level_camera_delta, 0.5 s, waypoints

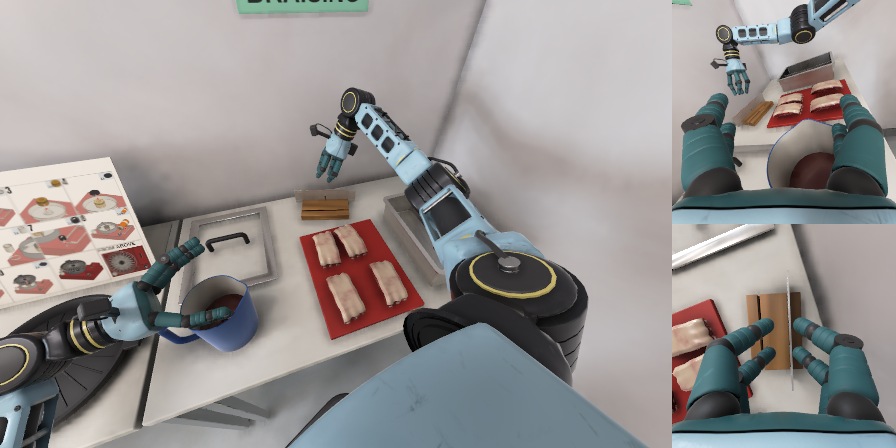R -35 399 608, -41 91 -1, 1 2 100, 19, tips 19 -18 131, 19 18 131, -19 18 131, -19 -18 131. L -224 349 201, 82 5 57, 51 39 -77, 112, tips 19 66 131, 19 -66 131, -19 -66 131, -19 66 131. Base. Camera 534, 0 72 69, 100 0 0

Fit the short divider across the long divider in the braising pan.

R496530510502497497500t500500500i500500500m500500500r500500500 L501501500501500501500r500504498 B500500500
